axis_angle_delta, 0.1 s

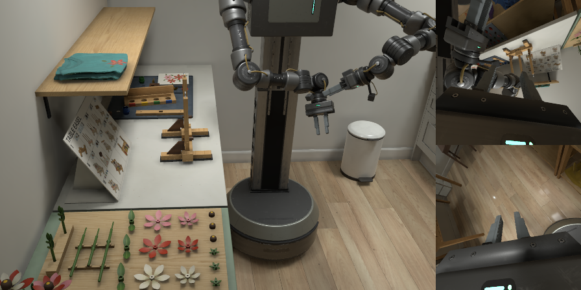R 396 110 904, 64 6 -77, -33 -88 -34, 25. L 427 101 1091, -29 -75 -59, 78 -55 31, 52. Base. Camera 1904 -379 1734, -86 3 -51, 3 100 1

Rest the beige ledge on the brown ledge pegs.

right position: 0.0 0.0 0.0; rotation: 0.36 -0.88 -0.29 0.1
left position: 0.0 0.0 0.0
base: -5.5 0.0 0.0
